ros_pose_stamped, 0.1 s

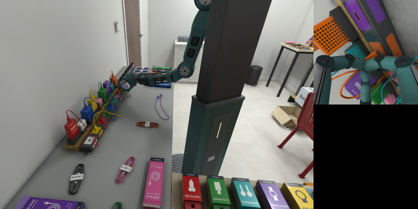R 443 370 66, 42 73 -55, -89 21 -40, 0, tips 0 -9 137, 5 3 135, -9 5 138. Base. Camera -633 549 580, 78 -34 -53, -39 -92 1
pose: {position: {x: 0.4434, y: 0.3702, z: 0.0656}, orientation: {x: -0.615, y: 0.629, z: 0.129, w: 0.458}}
gripper: {position: 0.0002}
thumb: {thumb_x: 0.0000, thumb_y: -0.0092, thumb_z: 0.1371}
index: {index_x: 0.0053, index_y: 0.0030, index_z: 0.1346}
middle: {middle_x: -0.0086, middle_y: 0.0049, middle_z: 0.1376}
base: {forward: 0.0000, left: 0.0000, turn_left: 0.000}

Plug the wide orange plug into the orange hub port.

pose: {position: {x: 0.4411, y: 0.3679, z: 0.0514}, orientation: {x: -0.618, y: 0.631, z: 0.128, w: 0.451}}
gripper: {position: 0.0241}
thumb: {thumb_x: 0.0000, thumb_y: 0.0148, thumb_z: 0.1142}
index: {index_x: -0.0207, index_y: -0.0120, index_z: 0.1037}
middle: {middle_x: 0.0204, middle_y: -0.0121, middle_z: 0.1016}
base: {forward: 0.0001, left: 0.0000, turn_left: 0.001}
